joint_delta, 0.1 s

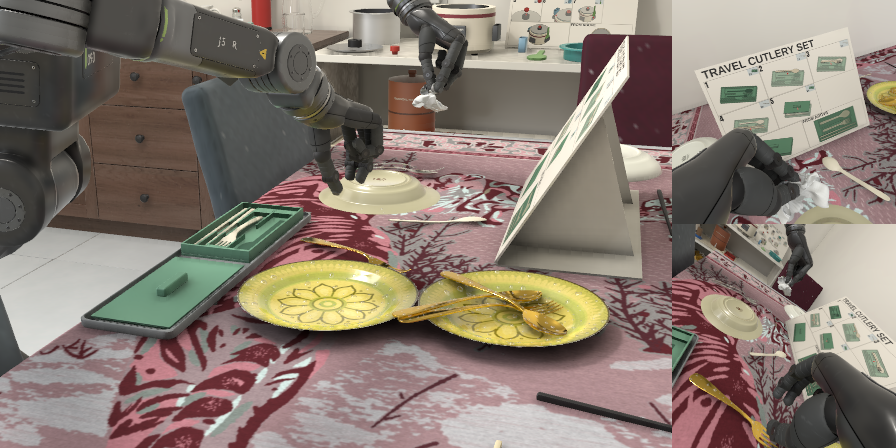R joints 113 65 -121 120 84 -24 5, 455 -168 879, 13 16 -98, 60 77 21, 24, tips 15 27 125, 24 66 126, 6 66 125, -10 41 66, -22 39 60. L joints 101 49 -97 84 107 -45 19, 600 182 938, -13 -41 -90, -95 31 0, 0, tips 19 -41 125, 25 -52 126, 6 -43 124, -10 -43 56, -22 -42 51. Torso joints 228. Base. Camera 479 -1302 1197, -3 95 -32, 100 3 -1

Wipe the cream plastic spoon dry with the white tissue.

R500500500499501500500499t500500500m501500500r500500500l500500500 L502500499500497500506500t497489497i497509497m500501500r500499500l500500500 B500500500
